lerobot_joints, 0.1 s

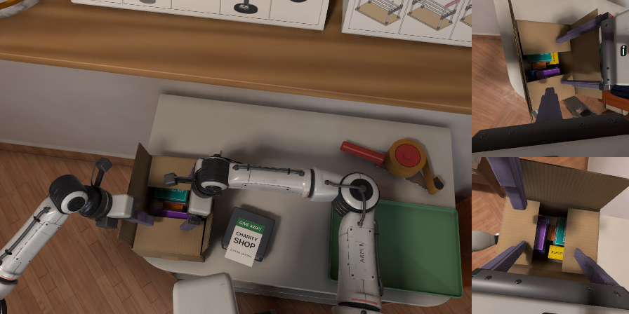R joints 88 20 -86 95 87 -76 2, 471 28 124, 10 29 -95, 95 -30 1, 128. L joints 75 50 -63 107 103 -88 40, 426 133 177, -7 -44 -90, -26 -86 44, 0. Torso joints 299. Base. Camera 124 -26 1239, 37 -8 -92, -19 -98 1
{"right_j1.pos": 87.7, "right_j2.pos": 20.3, "right_j3.pos": -85.9, "right_j4.pos": 95.1, "right_j5.pos": 87.1, "right_j6.pos": -75.7, "right_j7.pos": 1.9, "right_grip.pos": 100, "left_j1.pos": 75.1, "left_j2.pos": 49.8, "left_j3.pos": -62.5, "left_j4.pos": 106.9, "left_j5.pos": 103.4, "left_j6.pos": -88.4, "left_j7.pos": 40.4, "left_grip.pos": 0, "t1.pos": 299.4, "forward.pos": 0.0, "left.pos": 0.0, "turn_left.pos": 0.0}

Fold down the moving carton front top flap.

{"right_j1.pos": 86.8, "right_j2.pos": 20.3, "right_j3.pos": -86.4, "right_j4.pos": 94.8, "right_j5.pos": 86.8, "right_j6.pos": -75.0, "right_j7.pos": 1.6, "right_grip.pos": 100, "left_j1.pos": 77.5, "left_j2.pos": 49.6, "left_j3.pos": -60.2, "left_j4.pos": 93.7, "left_j5.pos": 111.1, "left_j6.pos": -95.0, "left_j7.pos": 30.1, "left_grip.pos": 0, "t1.pos": 303.6, "forward.pos": -0.2, "left.pos": 0.0, "turn_left.pos": 0.0}
